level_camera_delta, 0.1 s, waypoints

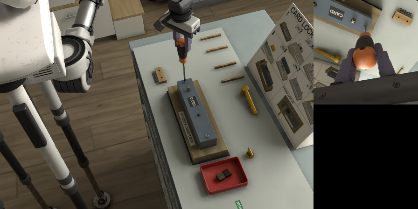R -1 889 980, 0 100 2, -77 -1 64, 31. Base. Camera 2013, -7 77 64, 100 10 0

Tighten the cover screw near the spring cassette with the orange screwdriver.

R500503500499560500492 B500500500
